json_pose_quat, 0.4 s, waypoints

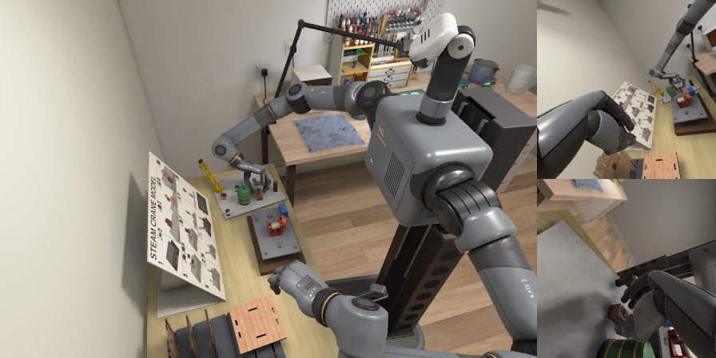R 453 -307 42, -10 43 -90, -99 2 12, 31, tips 17 23 124, 26 71 124, 6 70 125, -13 40 66. L 436 263 296, 20 -36 -91, -54 74 -41, 4, tips 17 -36 124, 24 -57 124, 6 -56 125, -13 -57 121. Base. Camera 525 620 948, -9 -73 -68, -99 13 -1
{"right": {"position": [0.453, -0.307, 0.042], "rotation": [0.118, -0.671, 0.706, 0.196], "gripper": 0.031, "thumb": [0.017, 0.023, 0.124], "index": [0.026, 0.071, 0.124], "middle": [0.006, 0.070, 0.125], "ring": [-0.013, 0.040, 0.066]}, "left": {"position": [0.436, 0.263, 0.296], "rotation": [0.041, -0.298, 0.931, -0.206], "gripper": 0.004, "thumb": [0.017, -0.036, 0.124], "index": [0.024, -0.057, 0.124], "middle": [0.006, -0.056, 0.125], "ring": [-0.013, -0.057, 0.121]}, "base": [0.000, 0.000, 0.000]}

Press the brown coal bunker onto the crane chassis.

{"right": {"position": [0.453, -0.307, 0.034], "gripper": 0.032, "ring": [-0.013, 0.040, 0.067]}, "left": {"thumb": [0.017, -0.035, 0.124], "index": [0.024, -0.057, 0.125], "middle": [0.006, -0.057, 0.125], "ring": [-0.014, -0.058, 0.121]}}
